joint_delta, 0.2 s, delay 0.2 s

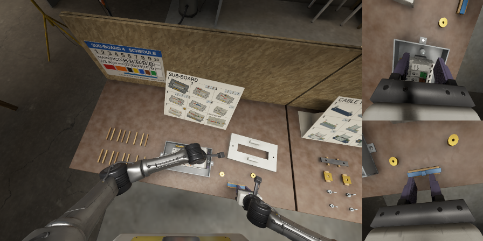R joints -30 58 -45 125 -14 -59 85, 148 -308 90, 37 -6 -93, -17 -99 0, 30. L joints 25 7 -76 91 36 -68 -27, 293 -129 105, -6 -41 -91, -99 16 0, 56. Torso joints 648. Base. Head 0 69. Camera 216 0 891, 36 0 -93, 0 -100 0

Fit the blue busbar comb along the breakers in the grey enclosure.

R519477483447489529504500 L456577546647428444642500 B500500500
